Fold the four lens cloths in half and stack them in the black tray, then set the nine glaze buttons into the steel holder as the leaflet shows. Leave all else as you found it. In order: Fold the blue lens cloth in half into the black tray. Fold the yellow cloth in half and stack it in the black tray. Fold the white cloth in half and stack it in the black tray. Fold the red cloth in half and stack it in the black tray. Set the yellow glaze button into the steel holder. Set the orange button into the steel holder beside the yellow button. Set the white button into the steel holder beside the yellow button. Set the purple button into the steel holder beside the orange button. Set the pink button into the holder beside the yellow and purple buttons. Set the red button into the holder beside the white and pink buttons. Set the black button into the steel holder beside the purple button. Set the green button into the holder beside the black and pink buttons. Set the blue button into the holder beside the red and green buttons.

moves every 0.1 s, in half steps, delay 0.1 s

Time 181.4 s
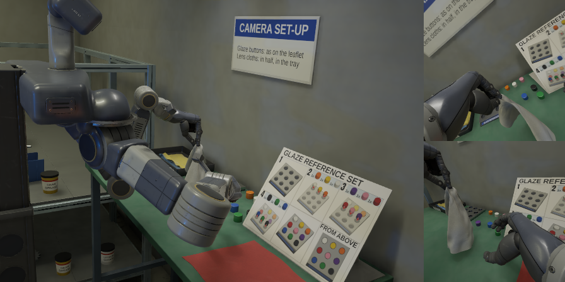C515 R510621541466569564575478563057t515510624i524583625m506583625r490540566l479539560e495587415 L493589584533594512422534448000t515461623i524453625m506455624r490457556l478459551e433623566

R489514506514520522500 L496472501505500493500
R487514508514520522500 L498472500503500493500
R488514510514520522500 L498472500503500495500
R487514508514520522500 L498470500503500495500
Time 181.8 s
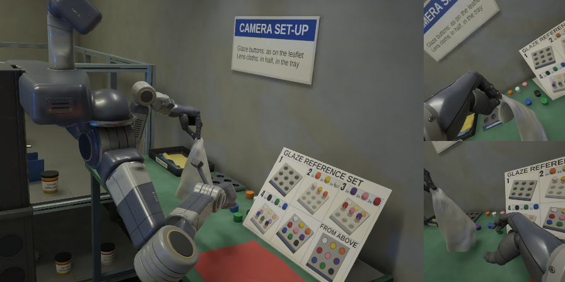C515 R508624543467555577587486547057t515510624i524583625m506583625r490540566l479539560e480607416 L493583584538592514423539449000t515461623i524453625m506455624r490457556l478459551e437621567

R487514506512520520500 L498472500503500493500
R487514508512520520500 L498474500503498493500
R489510508511516518500 L498476500503498495500
R491508506508512513500e466522514 L498482498503500495500
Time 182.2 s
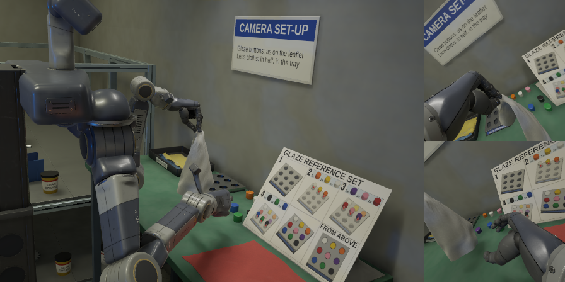C515 R506626545472542586594496533057t515510624i524583625m506583625r490540566l479539560e464620422 L493577584541590517425544450000t515461623i524453625m506455624r490457556l478459551e441617568

R492506503505508507500 L498488498
hold
hold
hold
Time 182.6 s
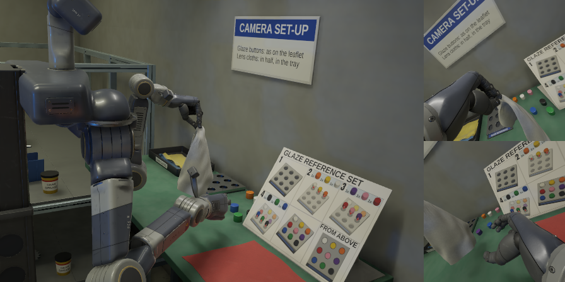C515 R506627546474537589596500528057t515510624i524583625m506583625r490540566l479539560e461622423 L493575584542589518426545450000t515461623i524453625m506455624r490457556l478459551e441617568

hold
hold
hold
hold
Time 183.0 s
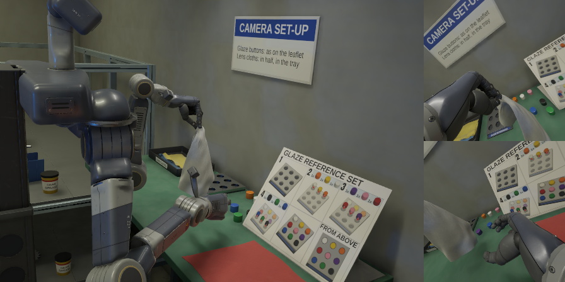C515 R506627546474537589596500528057t515510624i524583625m506583625r490540566l479539560e461621423 L493575584542589518426545450000t515461623i524453625m506455624r490457556l478459551e441617568

hold
hold
hold
hold
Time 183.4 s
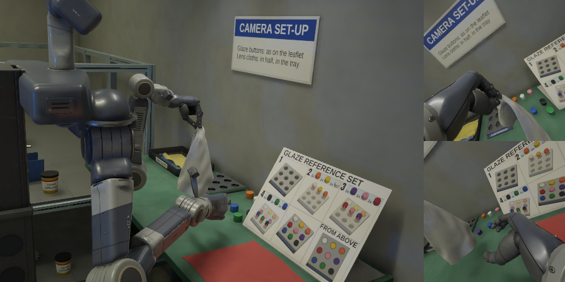C515 R506627546474537589596500528057t515510624i524583625m506583625r490540566l479539560e461621423 L493575584542589518426545450000t515461623i524453625m506455624r490457556l478459551e441617568

hold
hold
hold
hold
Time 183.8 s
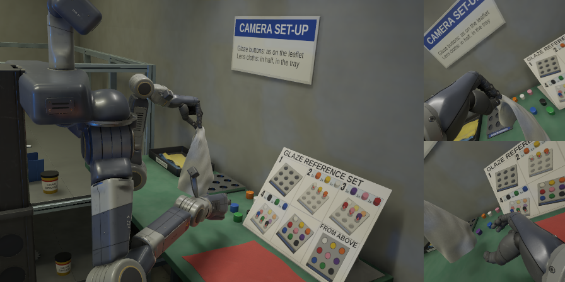C515 R506627546474537589596500528057t515510624i524583625m506583625r490540566l479539560e461621423 L493575584542589518426545450000t515461623i524453625m506455624r490457556l478459551e441617568

hold
R501492504504498501500 L498490502502500498500
R503484508509498504500 L501480504503500495500
R508476511518496507500 L505468503505500493500
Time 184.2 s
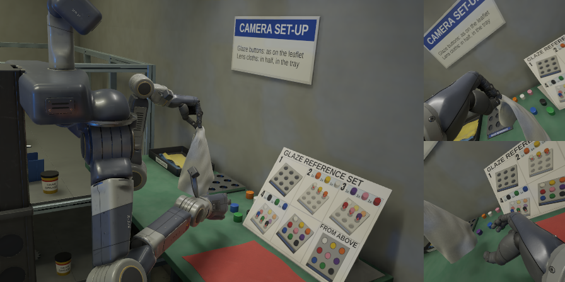C515 R506626547473535590596500529057t515510624i524583625m506583625r490540566l479539560e463621422 L493574584543588518426546451000t515461623i524453625m506455624r490457556l478459551e442616568

R513470516524494508500 L507458505506498491500
R514466520528494509500 L507448507506498489500
R514464522532494510500 L507442507508498486500
R516466523532494510500 L507440507508500486500
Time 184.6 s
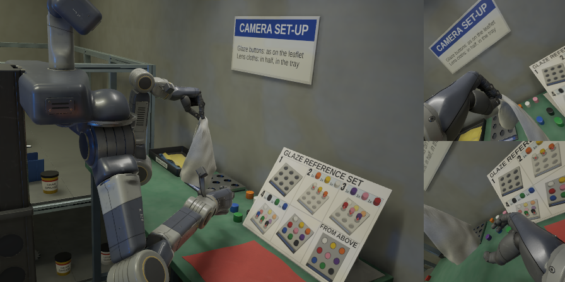C515 R509619550467516593594501533057t515510624i524583625m506583625r490540566l479539560e480611420 L496564586549584523430554452000t515461623i524453625m506456624r490457556l478459551e448610570

R516468523533494512500 L509442506508500486500
R514470524533494512500 L510442508508498486500
R513472524533494512500 L508442509510498486500
R511474526531494515500 L508440509509498484500
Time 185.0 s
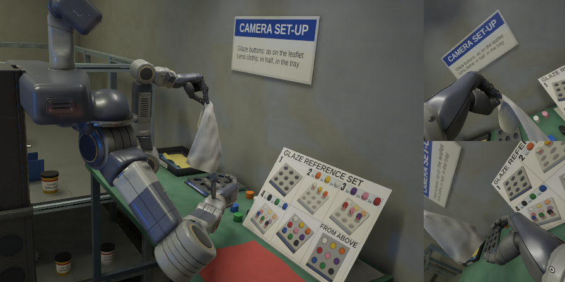C515 R513611556462490592592500538057t515510624i524583625m506583625r490540566l479539560e498599427 L499551587557577528436563455000t515461623i524453625m506456624r490457556l478459551e453603572

R509478527531492515500 L507442507507498484500
R508480523531494513500 L507446507508500486500
R506484521526496511500 L505452507506500489500
R503490516518496509500 L503464506504500491500
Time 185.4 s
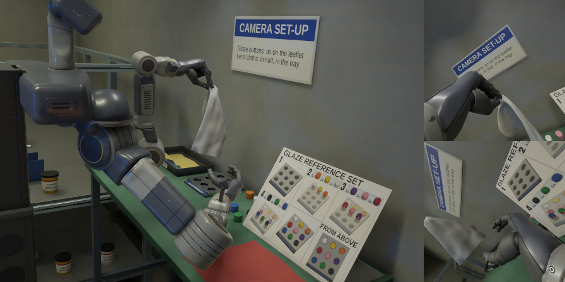C515 R515606561460466585590500543057t515510624i524583625m506583625r490540566l479539560e503601436 L502539589564570533443571459000t515460623i524453625m506456624r490457556l478459551e456597573

R502494510511498506500 L500476502505500493500
R501496504507500503500 L498488500
hold
hold
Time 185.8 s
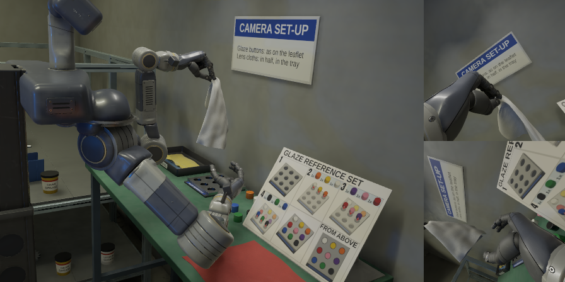C515 R516604562460458581590500545057t515510624i524583625m506583625r490540566l479539560e503603439 L502534590566567534446574460000t515460623i524453625m506456624r490457556l478459551e456595574

hold
hold
hold
hold
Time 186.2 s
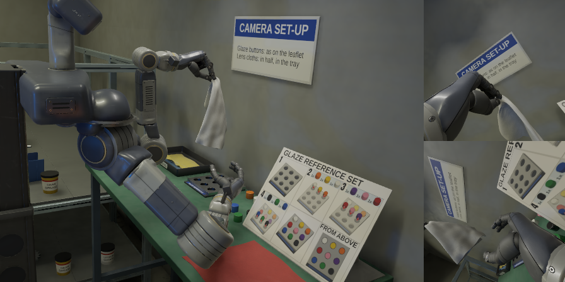C515 R516604562460458581590500544057t515510624i524583625m506583625r490540566l479539560e503603439 L502534590566566534446574460000t515460623i524453625m506456624r490457556l478459551e456595574

hold
hold
hold
hold
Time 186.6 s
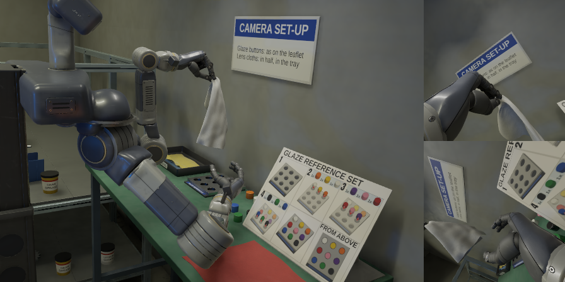C515 R516604562460458581590500544057t515510624i524583625m506583625r490540566l479539560e503603439 L502534590566566534446574460000t515460623i524453625m506456624r490457556l478459551e456595574

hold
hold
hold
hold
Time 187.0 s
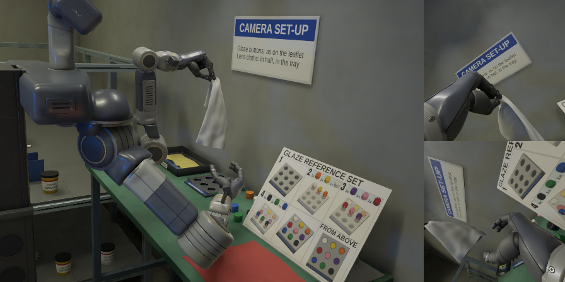C515 R516604562460458581590500544057t515510624i524583625m506583625r490540566l479539560e503603439 L502534590566566534446574460000t515460623i524453625m506456624r490457556l478459551e456595574

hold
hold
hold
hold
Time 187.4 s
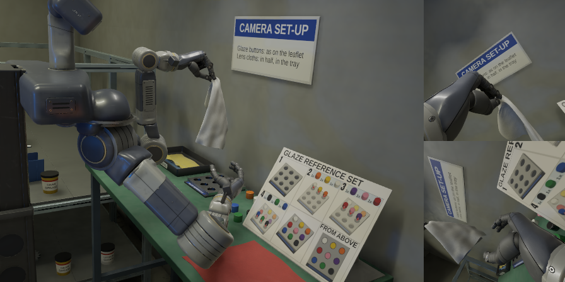C515 R516604562460458581590500544057t515510624i524583625m506583625r490540566l479539560e503603439 L502534590566566534446574460000t515460623i524453625m506456624r490457556l478459551e456595574

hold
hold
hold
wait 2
R495494493498504498500 L498498500500496500500
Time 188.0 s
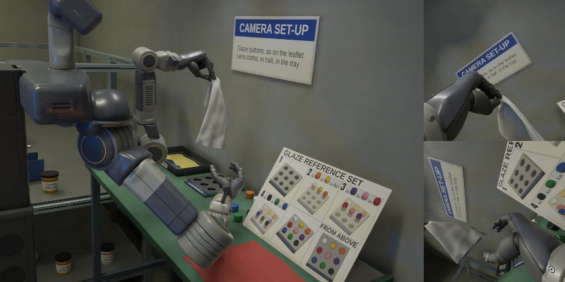C515 R516604562460458581590500544057t515510624i524583625m506583625r490540566l479539560e503603439 L502534590566566534446574460000t515460623i524453625m506456624r490457556l478459551e456595574

R493486485493508497500t500501500 L500498500500492500500
R491478473487514496500t500506500i499497500m500498500r500500499l500500499e474504458 L502498498500488500500
R488470468483520495500t500502500i500498500r500500501l500499500e452518446 L504498497500484500500
R482466469481524493500t500507500i500496500m500496500r500500499l500500499e416550450 L506498497500480500500
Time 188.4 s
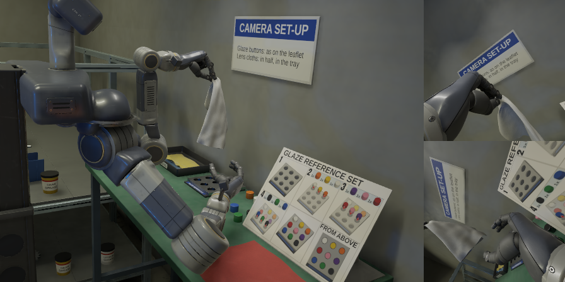C515 R515602559466464587593501537053t515513624i524582625m506582625r490540566l479539559e496605430 L503534590564567539449574457000t515460623i524453625m506456624r490457556l478459551e457595573

R479466473479524494500t500501500i500499500m501500500r500500501l500500501e369592475 L506498497500480500500
R479482484481518497500t500499500m501500500e334616516 L504498499500484498500
R483486495487510496500m500501500e327612566 L500498502500490498500
R490474502493508493500e355582595 L500500502500492500500
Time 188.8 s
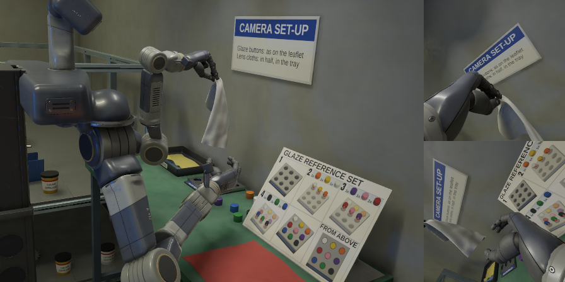C515 R512597554480478595598503521050t515515624i524580625m507580625r490540567l479539560e462627433 L505534589558567546455574450000t515460623i524453625m506456624r490457556l478459551e458594571

R490470502493506493500r500500499l500500499e406546578 L502500502500492500500
R494480499491508496500e448522550 L502500500500492500500
R492482499489510498500m500499500e468514538 L502498498500492500500t506459475
R488476502487512498500e480510536 L502498498500490500500
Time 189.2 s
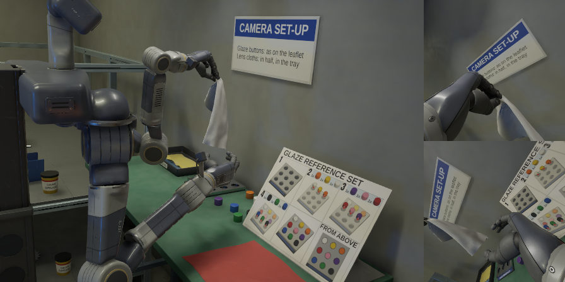C515 R511592554485484598599500516051t515514624i524580625m506580625r490540566l478539559e448634446 L505534590555567550458574448000t515460623i524453625m506457624r490457556l478459551e458593571

R485472507486514499500e487508539 L502498498500488500500
R484472511483516497500t500502500i500499500e487510549 L504498499500486500500
R479468518481518497500t500501500e481510573 L504498501500484500500
R478464524482520499500e474508592 L506498499500484500500
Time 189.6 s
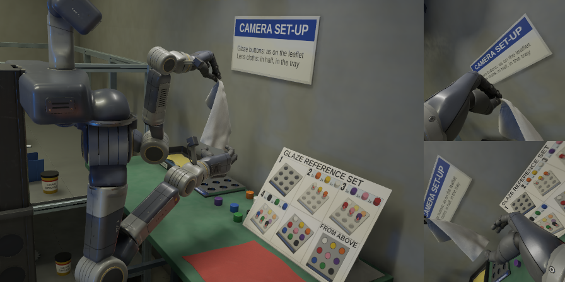C515 R509587556495496600600500505050t515514624i524580625m506580625r490540566l478539559e444636457 L507534590550567555463574444000t516460623i525452625m506457624r490457556l478459551e459592570

R481470520486516499500e473502584 L504498499500486500500
R486482513489510498500e475498562 L500496498500492500500
R491492506 L498498498
hold
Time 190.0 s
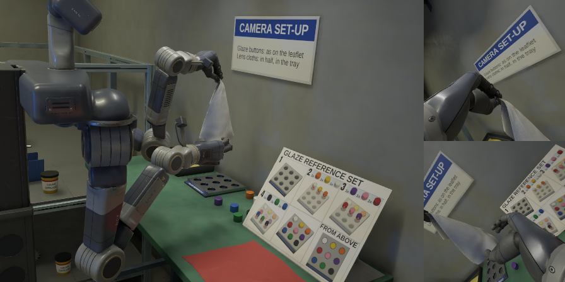C515 R506582560506505600600500494050t515514624i524579625m506580625r490540566l478539559e440636471 L507534590545567559468574441000t516460623i525452625m506457624r490457556l478459551e460591569

R498500500500500500500
hold
hold
hold
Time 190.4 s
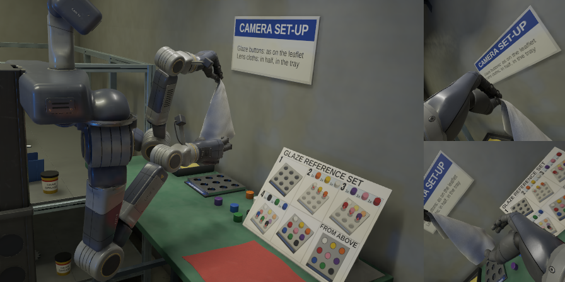C515 R506582560506505600600500494050t515514624i524579625m506580625r490540566l478539559e439636471 L508534590546567559468574441000t516460623i525452625m506457624r490457556l478459551e460591569

hold
hold
hold
hold
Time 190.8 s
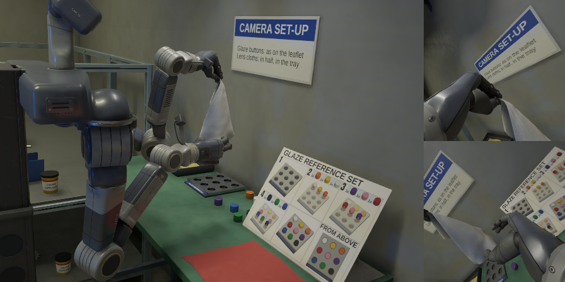C515 R506582560506505600600500494050t515514624i524579625m506580625r490540566l478539559e439636471 L508534590546567559468574441000t516460623i525452625m506457624r490457556l478459551e460591569

hold
hold
hold
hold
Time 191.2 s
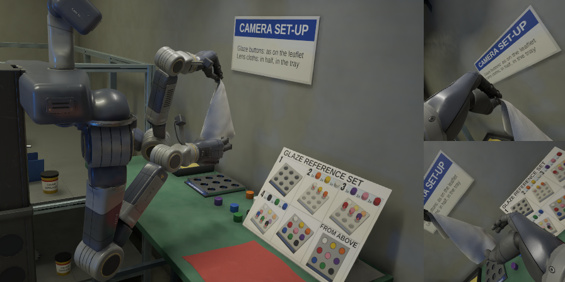C515 R506582560506505600600500494050t515514624i524579625m506580625r490540566l478539559e439636471 L508534590546567559468574441000t516460623i525452625m506457624r490457556l478459551e460591569

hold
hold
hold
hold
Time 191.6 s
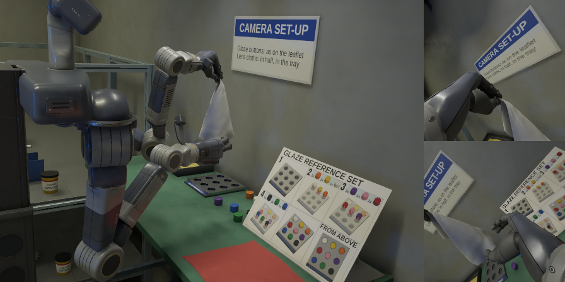C515 R506582560506505600600500494050t515514624i524579625m506580625r490540566l478539559e439636471 L508534590546567559468574441000t516460623i525452625m506457624r490457556l478459551e460591569

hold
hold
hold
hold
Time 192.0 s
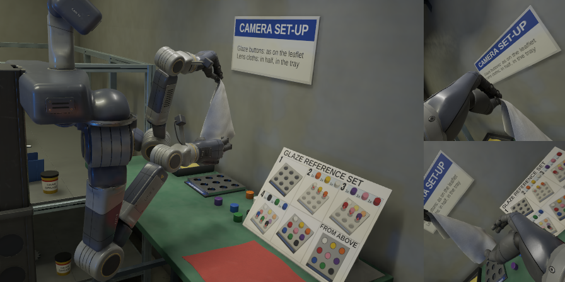C515 R506582560506505600600500494050t515514624i524579625m506580625r490540566l478539559e439636471 L508534590546567559468574441000t516460623i525452625m506457624r490457556l478459551e460591569

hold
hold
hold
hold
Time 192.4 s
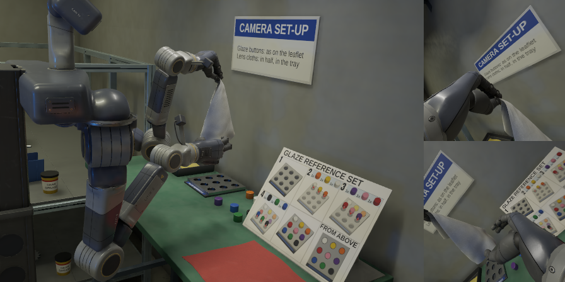C515 R506582560506505600600500494050t515514624i524579625m506580625r490540566l478539559e439636471 L508534590546567559468574441000t516460623i525452625m506457624r490457556l478459551e460591569

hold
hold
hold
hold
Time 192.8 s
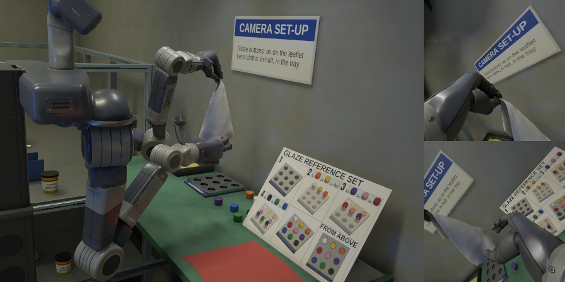C515 R506582560506505600600500494050t515514624i524579625m506580625r490540566l478539559e439636471 L508534590546567559468574441000t516460623i525452625m506457624r490457556l478459551e460591569

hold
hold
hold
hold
